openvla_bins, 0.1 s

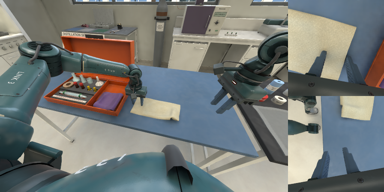R 274 38 365, -14 71 69, 1 -70 72, 31. L -38 42 599, 4 73 69, -96 -15 22, 44. Base. Head 14 44. Camera 459, 0 -72 -69

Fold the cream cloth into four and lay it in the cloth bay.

128 128 128 128 128 128 72 128 128 128 128 128 128 89 128 128 128 128 128
